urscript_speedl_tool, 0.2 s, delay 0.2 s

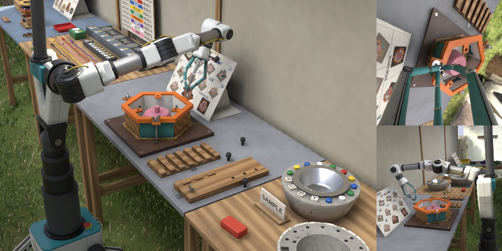R -2 978 2193, -36 88 -31, -83 -46 -31, 6, tips 0 -5 197, 8 9 199, -10 0 198. Base. Camera 1138, 0 47 88, 100 1 0

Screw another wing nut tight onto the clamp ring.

speedl(in_tool([-0.003, -0.012, 0.024, 0.00, 0.00, 0.00]), a=5)
rq_move(251)
set_thumb([0.000, 0.000, 0.000])
set_index([0.000, 0.000, 0.000])
set_middle([0.000, 0.000, 0.000])
set_base([0.000, 0.000, 0.00])
